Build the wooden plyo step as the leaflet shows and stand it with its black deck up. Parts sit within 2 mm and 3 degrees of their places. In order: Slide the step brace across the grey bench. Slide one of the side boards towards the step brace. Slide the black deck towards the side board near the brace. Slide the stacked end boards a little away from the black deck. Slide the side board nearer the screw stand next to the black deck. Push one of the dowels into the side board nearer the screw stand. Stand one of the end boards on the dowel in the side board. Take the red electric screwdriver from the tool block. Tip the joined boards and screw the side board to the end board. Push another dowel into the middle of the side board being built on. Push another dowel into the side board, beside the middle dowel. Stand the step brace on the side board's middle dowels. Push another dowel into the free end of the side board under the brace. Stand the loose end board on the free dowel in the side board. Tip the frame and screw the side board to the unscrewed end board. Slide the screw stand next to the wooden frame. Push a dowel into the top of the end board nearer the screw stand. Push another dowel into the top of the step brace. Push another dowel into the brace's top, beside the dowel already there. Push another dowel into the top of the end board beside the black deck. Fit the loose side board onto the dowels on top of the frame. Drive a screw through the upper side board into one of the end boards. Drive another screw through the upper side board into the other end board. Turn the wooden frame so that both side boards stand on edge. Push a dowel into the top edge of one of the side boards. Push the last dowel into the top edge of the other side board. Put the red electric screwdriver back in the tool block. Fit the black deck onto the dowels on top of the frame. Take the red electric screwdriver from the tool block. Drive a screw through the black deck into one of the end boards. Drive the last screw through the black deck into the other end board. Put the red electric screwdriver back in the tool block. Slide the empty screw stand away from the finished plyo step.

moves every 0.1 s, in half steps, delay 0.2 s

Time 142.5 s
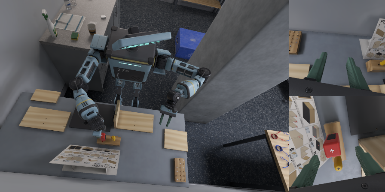C560 R459756311500600500506500600073e421711377 L568727322480564426403500526040e640688410

hold
R498500499500500500500
hold
hold
hold
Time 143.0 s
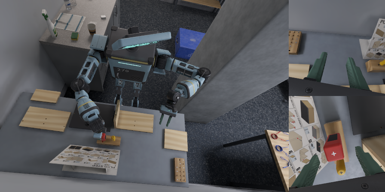C560 R459760310500600500507500600073e421712377 L567727322480564426403500526040e640688410

hold
R499500502
R497500501
hold
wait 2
R504522495
